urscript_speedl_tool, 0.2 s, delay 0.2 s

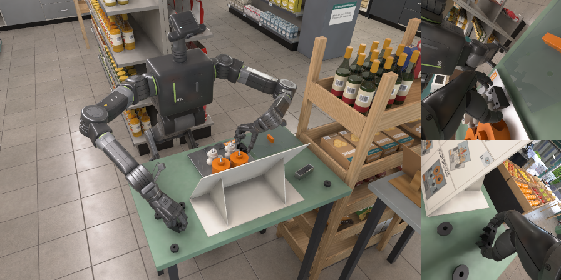R -142 950 712, 0 100 0, 90 0 -45, 51, tips 15 15 125, 24 80 125, 6 82 126, -10 40 60, -21 40 54. L 142 936 1132, -32 93 -18, 49 0 -87, 68, tips 15 -5 124, 24 -88 125, 7 -88 126, -10 -41 65, -21 -40 58. Base. Camera 992, -1 63 78, 100 1 0

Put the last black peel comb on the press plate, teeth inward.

speedl(in_tool([0.109, -0.046, -0.166, 0.00, 0.00, 0.20]), a=5) # right
rq_move(158) # right
set_thumb([0.000, -0.007, 0.001]) # right
set_index([0.000, 0.000, 0.000]) # right
set_middle([0.000, 0.000, 0.000]) # right
set_ring([-0.003, -0.001, 0.014]) # right
set_little([-0.001, 0.000, 0.008]) # right
speedl(in_tool([0.070, 0.129, -0.084, -0.70, -0.15, -1.59]), a=5) # left
rq_move(116) # left
set_thumb([0.000, -0.038, 0.000]) # left
set_index([0.000, 0.025, 0.001]) # left
set_middle([0.000, 0.042, 0.000]) # left
set_ring([0.000, 0.000, 0.000]) # left
set_little([0.000, 0.000, 0.000]) # left
set_base([0.000, 0.000, 0.00])
